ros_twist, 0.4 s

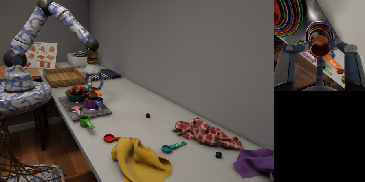R 429 -197 132, 0 1 -100, 39 -92 -1, 49, tips 0 -29 147, 29 17 147, -29 18 147. Base. Camera 65 -1258 503, 50 80 -33, 85 -52 4

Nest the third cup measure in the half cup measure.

twist: {linear: {x: -0.007, y: 0.011, z: -0.035}, angular: {x: -0.02, y: -0.02, z: 0.00}}
gripper: {position: 0.034}
thumb: {thumb_x: 0.000, thumb_y: 0.000, thumb_z: 0.000}
index: {index_x: 0.000, index_y: 0.000, index_z: 0.000}
middle: {middle_x: 0.000, middle_y: 0.000, middle_z: 0.000}
cmd_vel: {linear: {x: 0.000, y: 0.000}, angular: {z: 0.000}}
